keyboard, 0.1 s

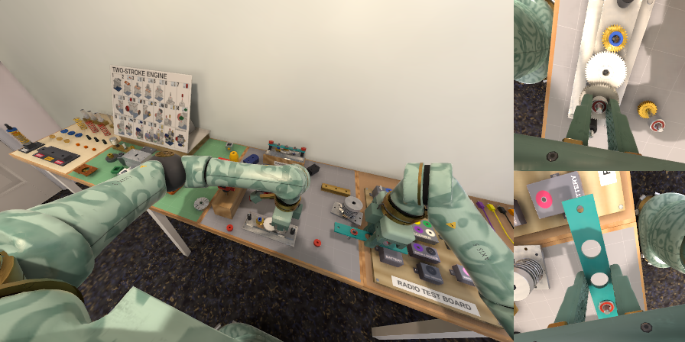R 294 436 195, -1 100 0, -34 0 -94, 27. L 80 509 271, 0 100 1, 34 -1 94, 18. Base. Head 20 45. Camera 561, 0 71 71, 100 0 0

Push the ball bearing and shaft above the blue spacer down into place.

R> x27 L> r2 x18
